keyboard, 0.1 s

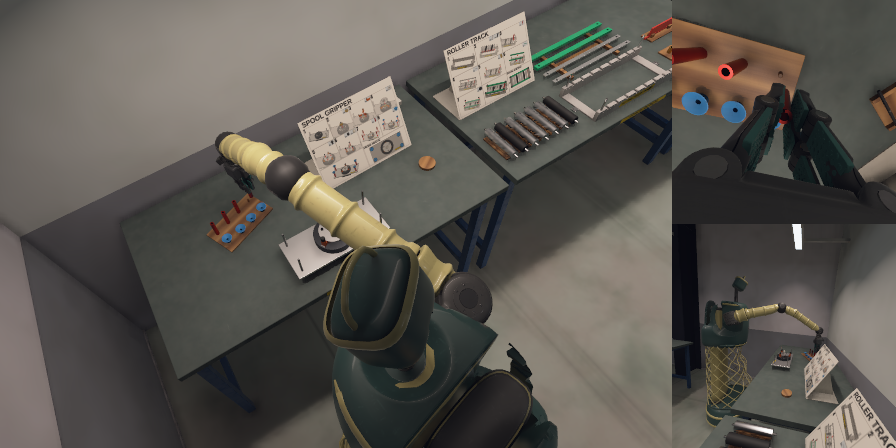R -486 1324 1083, 0 100 1, 63 -1 78, 11. Base. Camera 2289, -9 83 55, 99 11 0

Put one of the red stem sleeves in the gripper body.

> d23 r8 s2 x11
